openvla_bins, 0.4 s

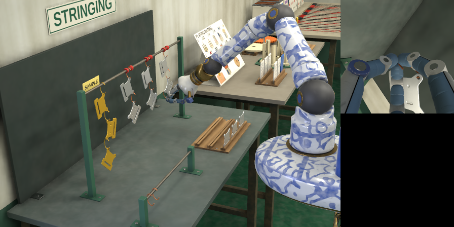R 1 -61 1996, -65 50 57, -66 -75 -9, 0, tips 0 -8 147, 8 5 147, -7 4 147. Base. Camera 855, -4 -92 -38

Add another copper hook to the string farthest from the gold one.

122 132 130 151 106 175 0 128 128 128 128 128 128 128 128 128 128 128 128
